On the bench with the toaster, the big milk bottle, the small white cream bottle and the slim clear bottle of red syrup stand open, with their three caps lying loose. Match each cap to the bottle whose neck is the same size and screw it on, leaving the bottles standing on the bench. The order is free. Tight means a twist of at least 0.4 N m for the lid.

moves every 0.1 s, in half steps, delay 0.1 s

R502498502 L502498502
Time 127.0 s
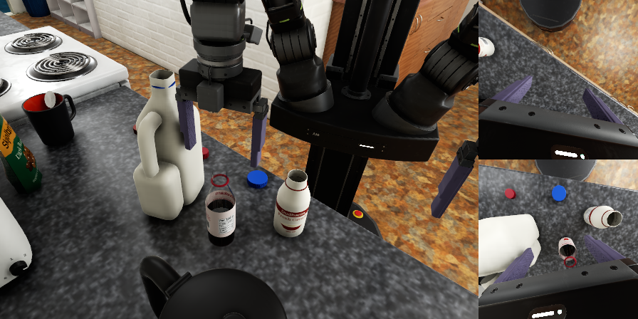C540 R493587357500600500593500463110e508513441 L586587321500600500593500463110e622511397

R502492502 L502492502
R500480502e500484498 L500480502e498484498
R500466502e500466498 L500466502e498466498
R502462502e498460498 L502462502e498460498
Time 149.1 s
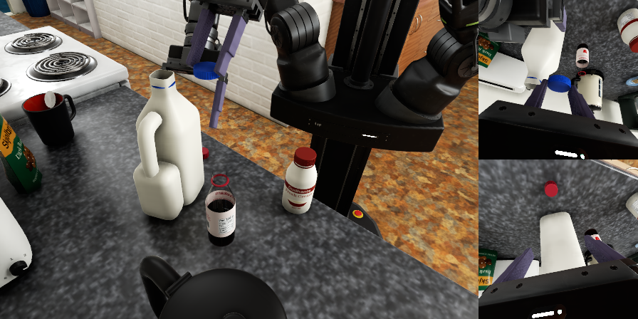C540 R472595393483578439596500474110e496523516 L484556378467573440588500452045e591505422

L431484490494490503500
L450496493495494503500
L476500497
L494500499
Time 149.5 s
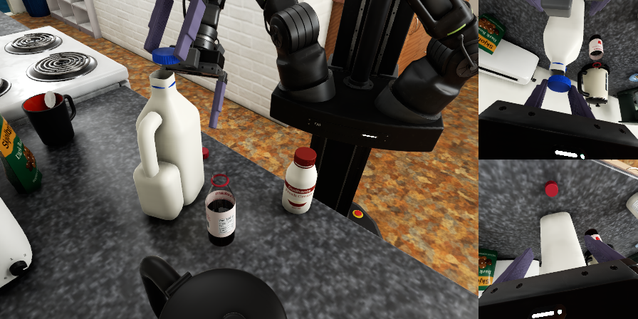C540 R472595393483578439596500474110e496523516 L469551376471571436591500458045e572521425

L502498500498500502500
hold
hold
R501502496498500500500
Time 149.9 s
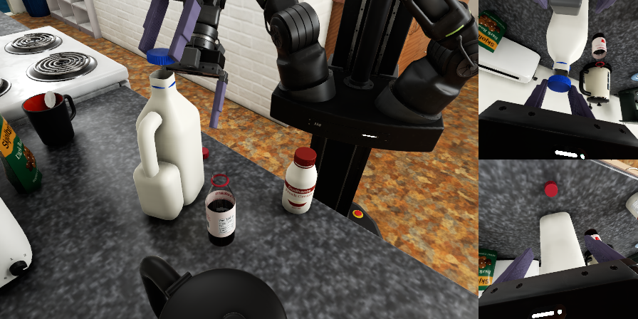C540 R472595393483578439596500474110e496523516 L468551376470570435591500459045e571522425

R499506490496500501500
R495512479492502503500
R494518471487502504500
R493520467485500506500
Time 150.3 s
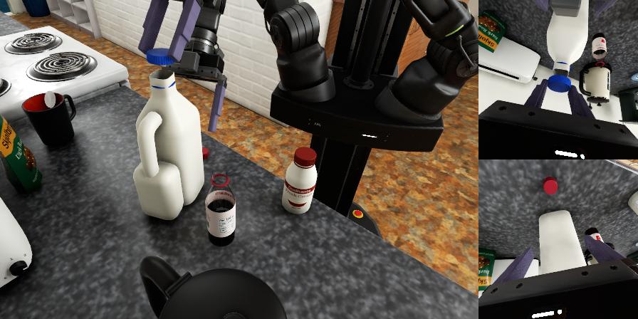C540 R472596391483576437596500474110e496521513 L467551376470570435591500459045e571522425

R493520467483500504500e514454443
R494520471486500502500e496478455
R497518475487500504500
R495514475487500504500
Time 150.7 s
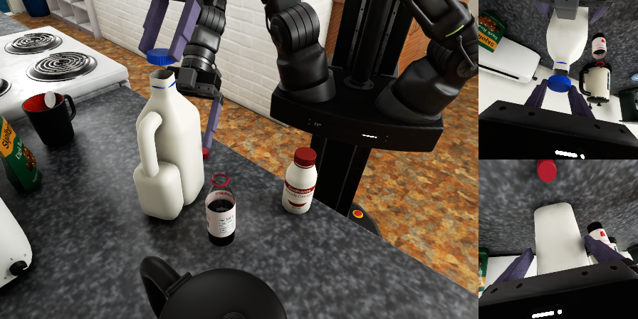C540 R469602383480568429596500473110e497513503 L468551376470570435591500459045e571522425

R494514471485500504500
R496518471487500504500
R499514478492500503500
R500506486494502501500
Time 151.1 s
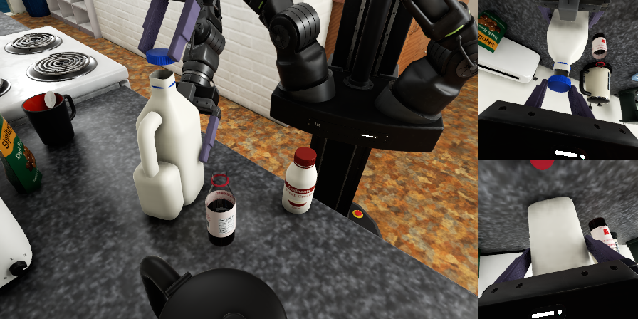C540 R468606378479561423596500473110e482531506 L467551376470570435591500459045e571522425

hold
R502498500
hold
R502498502500500502485
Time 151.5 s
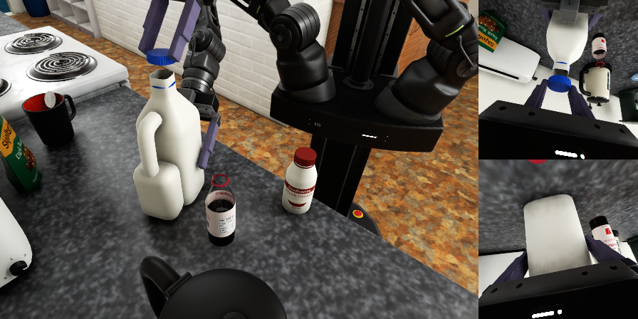C540 R467607375478558421596499473110e478537507 L468551376470570435591500459045e571522425

hold
hold
hold
hold
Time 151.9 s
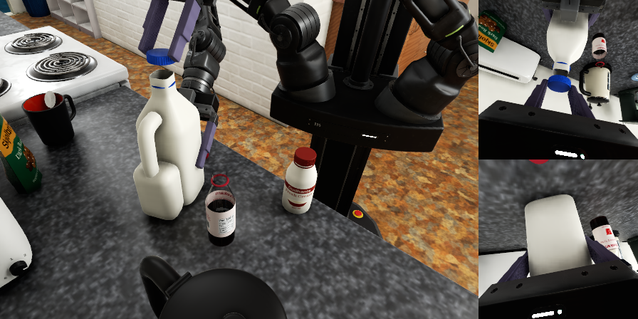C540 R467607375477557421596500472100e478537507 L467551376470570435591500459045e571522425

hold
hold
R502500500500500500497
Re503492496
R502500500500500500496
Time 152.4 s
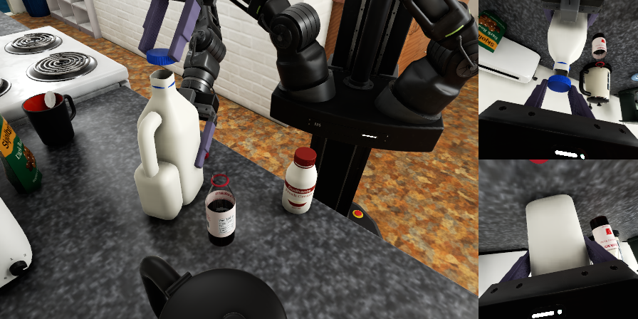C540 R467607375477557421596500472095e478537507 L467551376470570435591500459045e571522425

R502500500500500500509
hold
hold
hold
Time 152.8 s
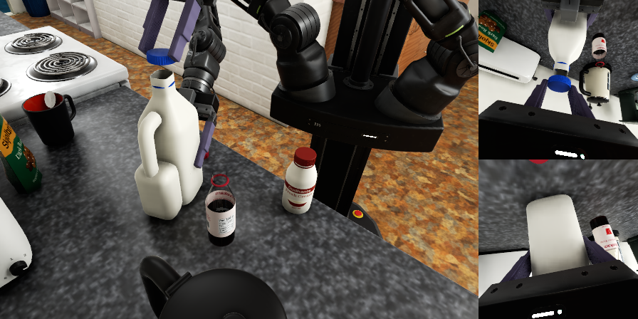C540 R467607375477557421596500472094e479536507 L467551376470570435591500459045e571522425

hold
R502498500500500500493
hold
hold
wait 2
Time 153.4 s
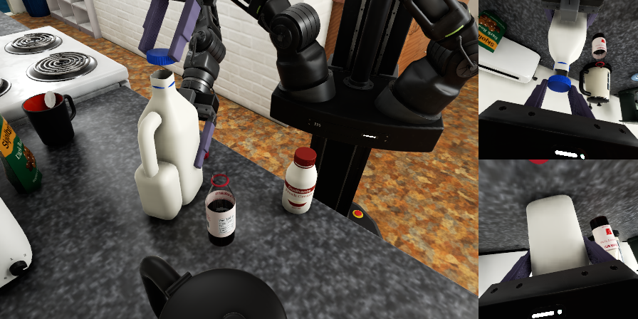C540 R467607375477557421596500472093e479536507 L467551376470570435591500459045e571522425

hold
L504508501
L504516501498500502500
L502520500
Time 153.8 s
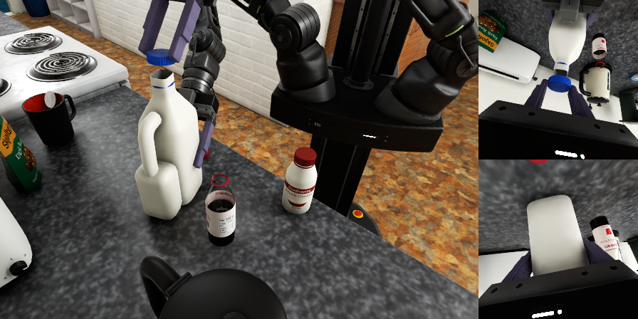C540 R467607375477557421596500472090e479536507 L467552376470570435591500459045e571521425

L500520498498500502500
L501514496
L503506496
L502502498502500498500
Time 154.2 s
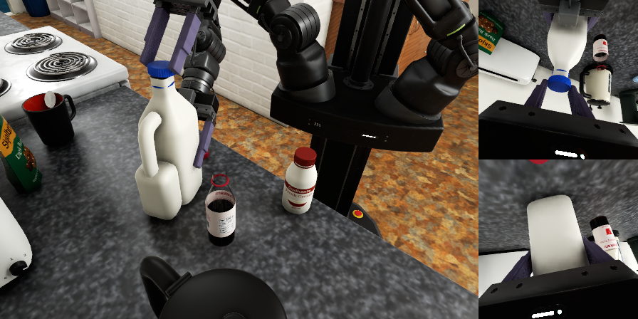C540 R467607375477557421596500473090e479536507 L467556375470568434591500459045e572520425

L500502498505500497500
L502506498509500495500
L502508500513500496500
L504506503513500496500
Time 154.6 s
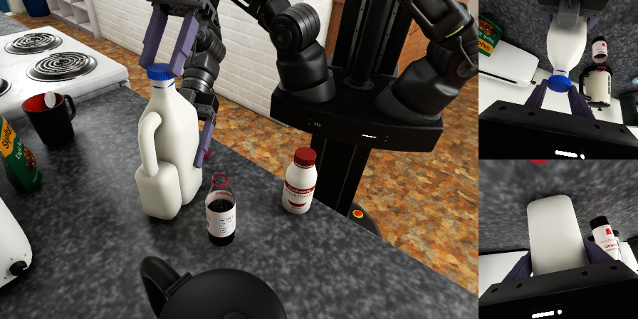C540 R467607375477557421596500472090e479536507 L467558375471571436591500459045e570523424

L504506501509502495500
L502504500504512499500
L502500500502526500500
L502500502500542500500
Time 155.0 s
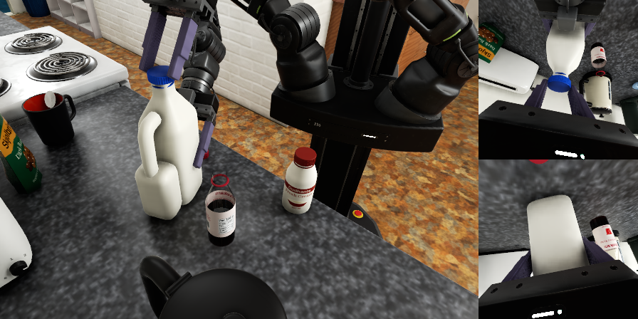C540 R467607375477557421596500472090e479536507 L467559375472576442590500457045e569525422

L502500502500554500500
L501500504500560500500
L501500504500560500500
L501502504500560498500
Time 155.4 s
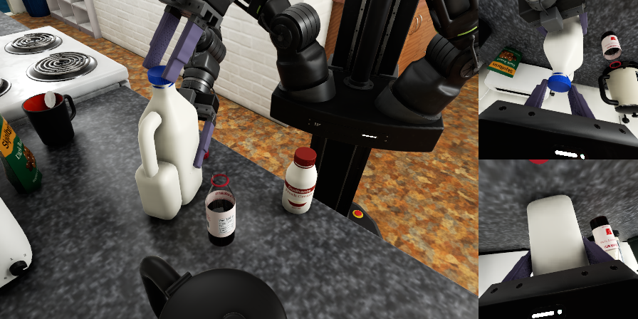C540 R467607375477557421596500472090e478536507 L466559375454576454571500429045e583512413

L501502504500560498500
L501500504500560500500
L503500505500560500500
L503500505500560498500
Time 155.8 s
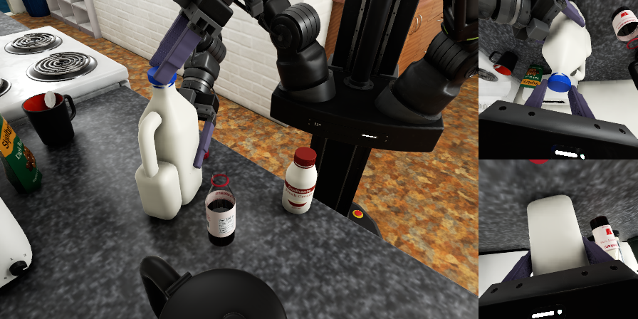C540 R467607375477557421596500472090e478536507 L466559376439576479532500405045e592512400

L503500505500560498500
L503500505500560500500
L505500505500558500500
L505500505500548500500
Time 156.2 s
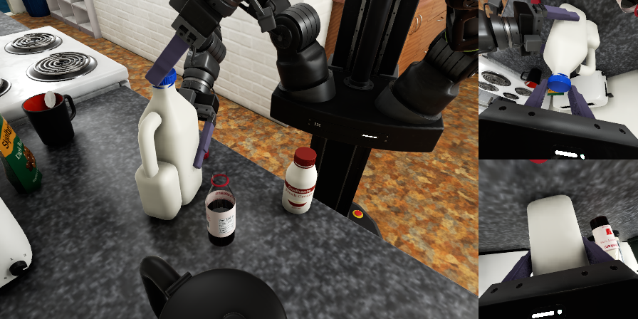C540 R467607375477557421596500472090e478536507 L466559377437576512481500402045e590522389

L503500505498534500500
L504500503498518500500
hold
hold
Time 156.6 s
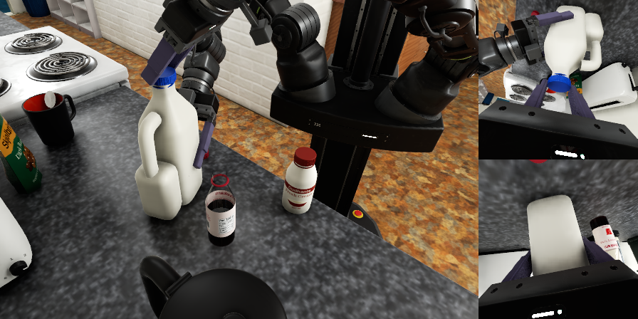C540 R467607375477557421596500472090e479536507 L466559377442576528456500410045e580532389

hold
L504500501500500500514
hold
hold
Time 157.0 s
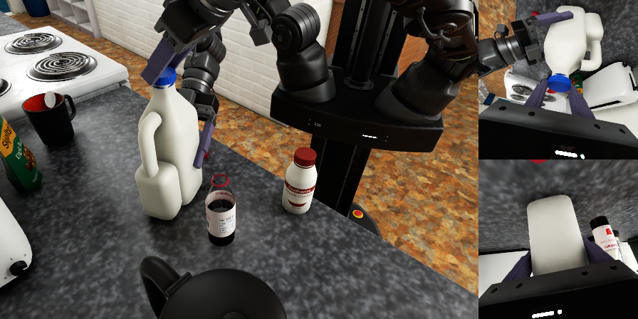C540 R467607375477557421596500472090e479536507 L466559377442576529455500411045e580533389

hold
hold
hold
L502496502500492500500
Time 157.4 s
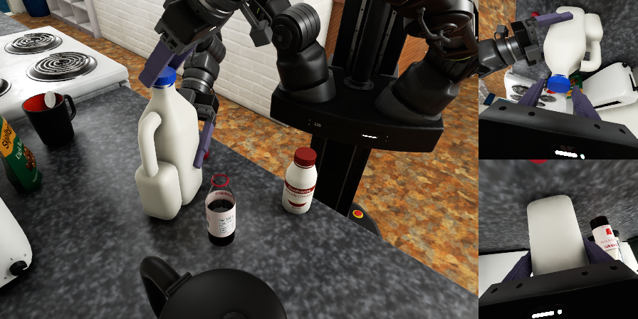C540 R467607375477557421596500472090e479536507 L466560377442576529455500411059e580533389

L502496500500476502500
L502496498499458504500
L502496498501442504500
L502498498501432506500e548432531
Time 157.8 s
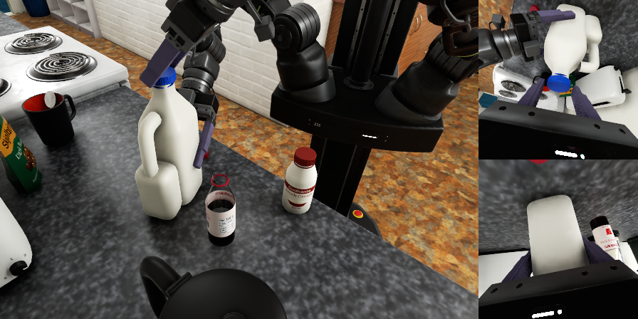C540 R467607375477557421596500473090e479536507 L466559377437576518472499404059e588525388

L503498496499430506500
L505498497499430506500
L505498497499428506500
L505498495499428506500
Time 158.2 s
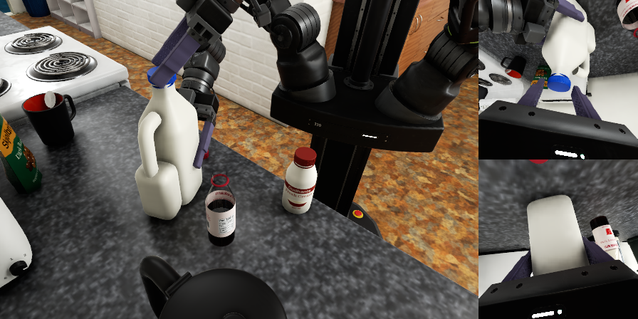C540 R467607375477557421596500472090e479536507 L466559376434573484523500403059e595511399

L505496495497428506500
L505496495495428505500
L505496497494428503500
L506498499494436503500
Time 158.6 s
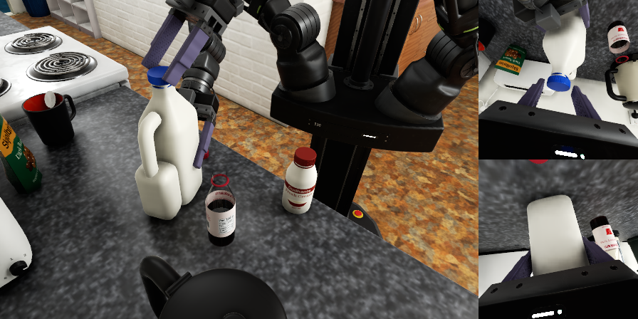C540 R467607375477557421596500472090e478536507 L466559374448570450570501428059e586510416

L506498501496450501500
L506498501498468502479
L506502503498486500500
hold
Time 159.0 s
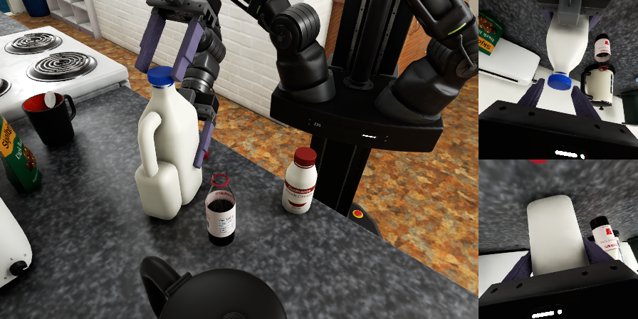C540 R467607375477557421596500472090e479536507 L466559374470567433591501459059e572520426

hold
hold
L504498501
L504498501500506500500
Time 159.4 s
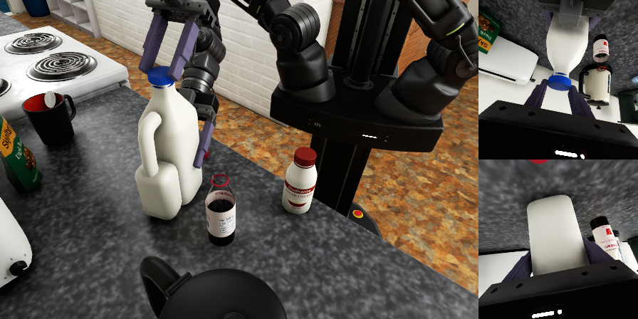C540 R467607375477557421596500472090e479536507 L467559374471567432592500461045e571521426

L502500500500516500492
L502500500500530500500
L500500502500544500500
L500500502500552500500
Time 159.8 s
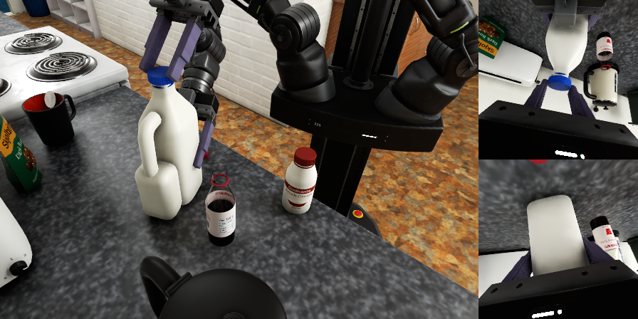C540 R467607375477557421596500472090e478536507 L466559374463567436586500449045e577516424

L499500504500554500500
L499502504500554500500
L499502504500556500500
L501502504500556500500
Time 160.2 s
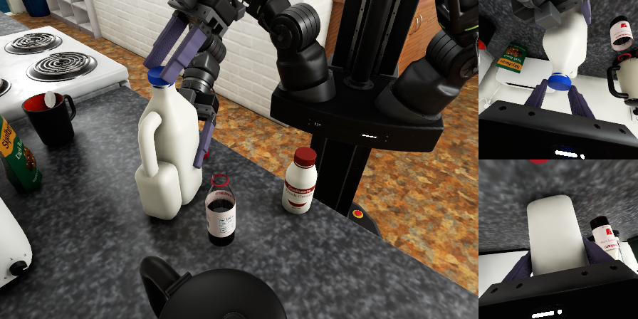C540 R467607375477557421596500472090e478536507 L466559375440567456560500420045e590507414

L501502504500554500500
L501502506500554500500
L501502506500554500500
L501502506500554500500
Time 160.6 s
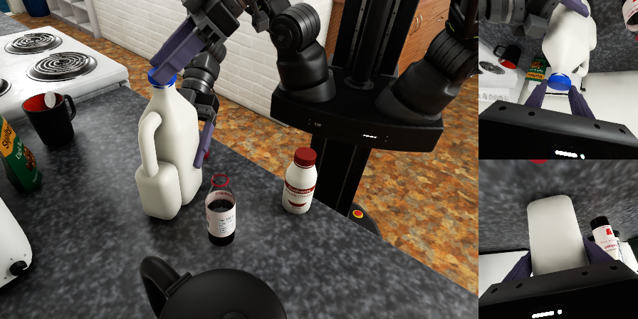C540 R467607375477557421596501472090e478536506 L465559376428567483522500403045e599509399

L503502506500556500500
L503500506500556500500
L503500505500554500500
L503500505500548500500
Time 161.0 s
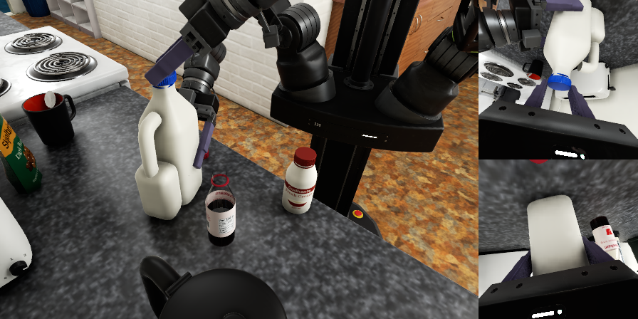C540 R467607375477557421596501472090e479536506 L465559377427567514481500402045e598521384

L505500505500538500500
L506500503500524500500
hold
L504500501500502500500
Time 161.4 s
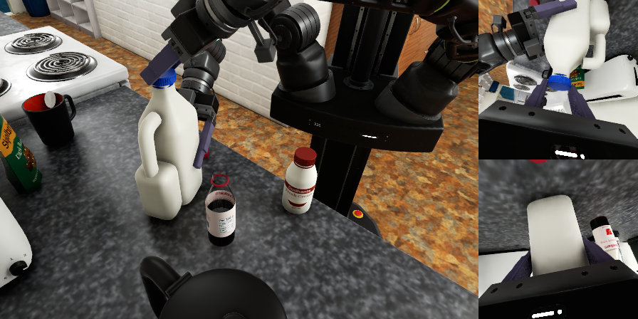C540 R467607375477557421596500473090e479536507 L465559377434567534454500411045e589532381

hold
hold
L504500501500500500514
hold
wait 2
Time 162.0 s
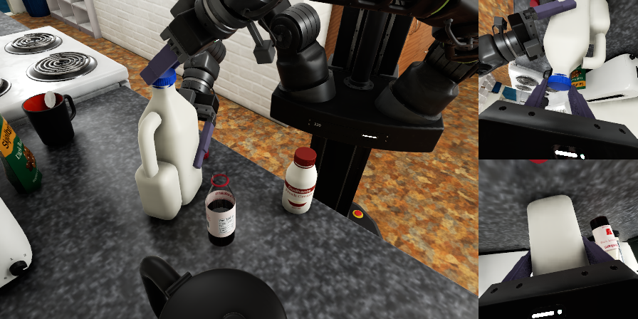C540 R467607375477557421596500472090e479536507 L465559377434567534454500411045e588532381

hold
hold
L502496500500492500500
L502496500500476500500
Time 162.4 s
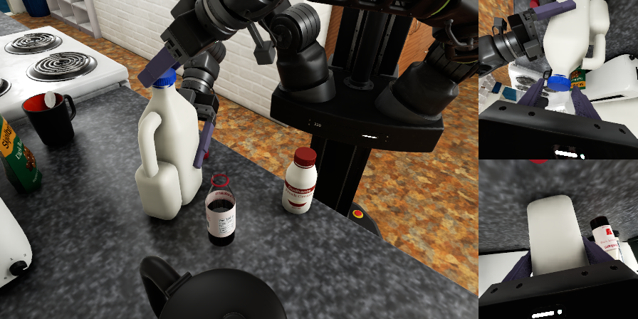C540 R467607375477557421596500472090e479536507 L465560377434567534454500411059e588533381

L502496498500456500500
L502498498500436500500e552424531
L503500496500426500500
L503498496500424500500
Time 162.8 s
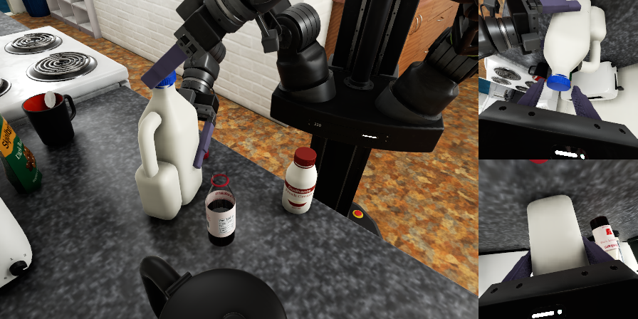C540 R467607375477557421596500473090e479536507 L465560377427567512484500401059e598521384

L505496495500422500500
L505496495498422500500
L505494493498422500500
L507494495498422500500
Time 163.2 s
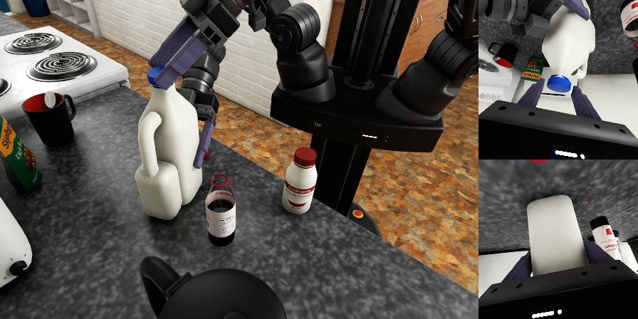C540 R467607375477557421596500473090e478536507 L465560375432568471540501408059e595507406

L506494497498422500500
L506494497498424500500
L506498499498432500500
L508500503498446500500
